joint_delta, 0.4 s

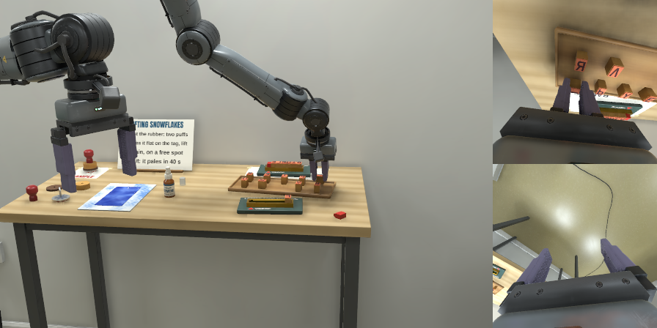R joints 9 -8 -16 92 -18 -103 -154, 460 -67 267, 1 1 -100, 16 -99 -1, 94. L joints -6 19 38 52 7 -59 83, 175 674 43, -22 29 -93, -80 -61 0, 21. Torso joints 786. Base. Camera 1224 -326 507, -78 55 -28, 58 81 -3

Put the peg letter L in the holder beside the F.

L391431511739395434434479 B500500500
